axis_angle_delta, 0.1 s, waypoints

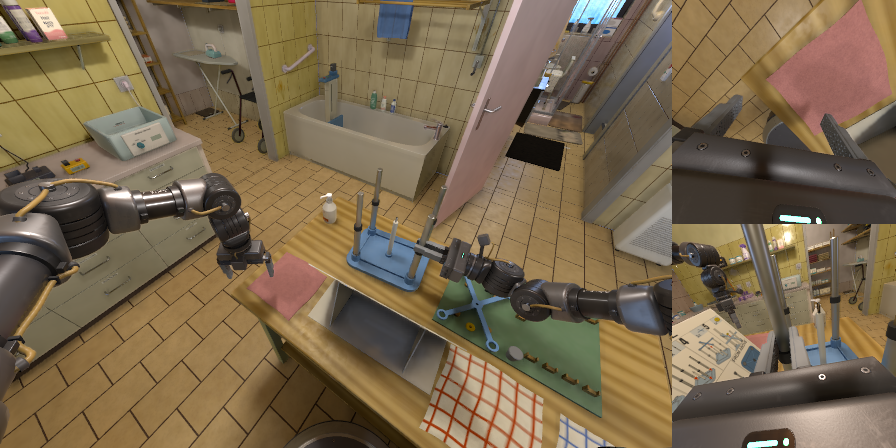R 572 -259 194, 54 84 0, 84 -54 -1, 16. L 563 227 107, 0 0 -100, 0 -100 0, 110. Base. Camera 133 -4 728, 71 -3 -71, -5 -100 0

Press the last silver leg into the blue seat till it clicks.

right position: -0.1 0.0 -0.5; rotation: 0.64 -0.77 0.02 1.0; gripper: 3.6
left position: 0.0 0.0 0.1
base: 0.1 0.0 0.0
